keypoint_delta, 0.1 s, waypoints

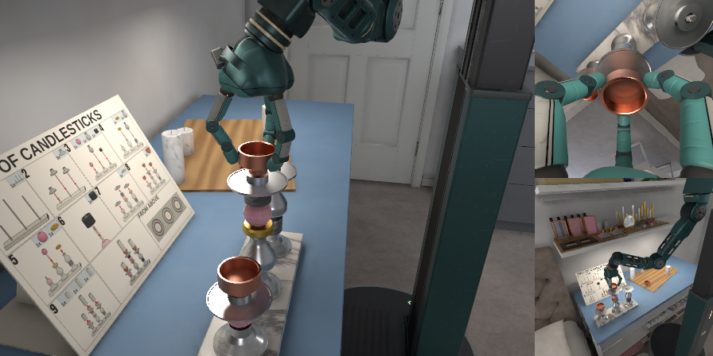R -12 256 592, 1 100 0, 99 -1 15, 53, tips 0 -34 152, 30 18 152, -30 18 152. Base. Camera 1285, 0 45 89, 100 -1 0

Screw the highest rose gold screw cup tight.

R500500500515500518484500480t500509497i490494496m512493496 B500500500
